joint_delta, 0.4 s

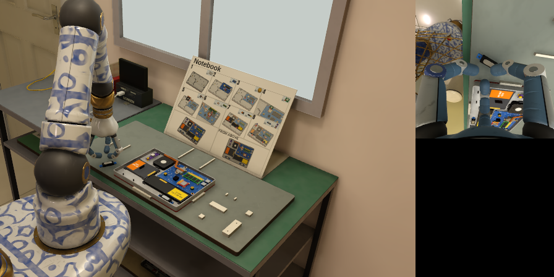R joints -33 30 7 116 -6 35 65, 377 255 54, -1 -1 -100, 93 -36 -1, 22, tips 0 -19 133, 16 10 133, -17 10 132. Torso joints 519. Base. Camera -360 -677 812, 70 50 -50, 61 -79 7

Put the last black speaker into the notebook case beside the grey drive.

R488504495493502500522499t500501499i500499500m500500500 B500500500
